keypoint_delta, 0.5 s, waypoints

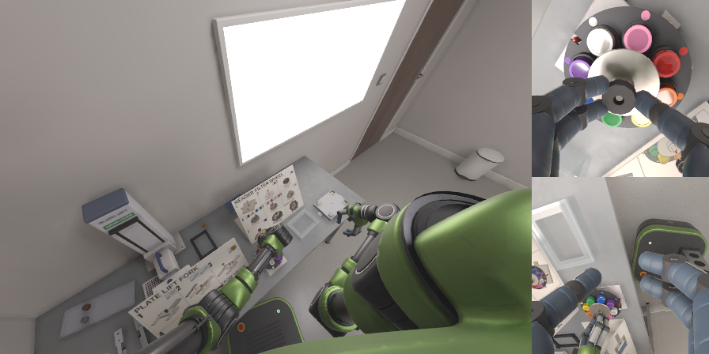R 347 751 342, -15 99 2, 48 9 -87, 32, tips 0 -25 146, 12 24 146, -12 24 146. L 17 935 293, 11 99 -4, -95 12 30, 20, tips 0 19 145, 12 -18 146, -12 -17 146. Base. Camera 1823, 0 77 64, 100 0 0

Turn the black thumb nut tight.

R500500500t500499499i500500500m500500500 L506500505512498501467502485t500491497i500507498m500504499 B500500500
